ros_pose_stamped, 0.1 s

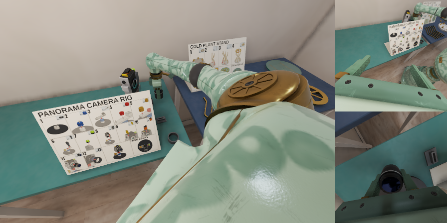R 486 -515 67, -9 3 -100, -64 76 8, 51. L 490 311 410, 23 -72 -65, -96 -29 -2, 110. Base. Head -54 50. Camera 94 -62 621, 37 -52 -77, -81 -58 0
right_pose: {position: {x: 0.4864, y: -0.5150, z: 0.0665}, orientation: {x: 0.342, y: -0.938, z: -0.031, w: 0.036}}
right_gripper: {position: 0.0514}
left_pose: {position: {x: 0.4902, y: 0.3110, z: 0.4105}, orientation: {x: 0.725, y: -0.547, z: 0.342, w: 0.242}}
left_gripper: {position: 0.1100}
base: {forward: 0.0000, left: 0.0000, turn_left: 0.000}
head: {pan: -0.948, tilt: 0.881}

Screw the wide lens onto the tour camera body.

right_pose: {position: {x: 0.5025, y: -0.4979, z: 0.1079}, orientation: {x: 0.310, y: -0.947, z: -0.082, w: 0.035}}
right_gripper: {position: 0.0414}
left_pose: {position: {x: 0.4899, y: 0.3112, z: 0.4105}, orientation: {x: 0.725, y: -0.547, z: 0.342, w: 0.242}}
base: {forward: -0.0002, left: 0.0000, turn_left: 0.000}
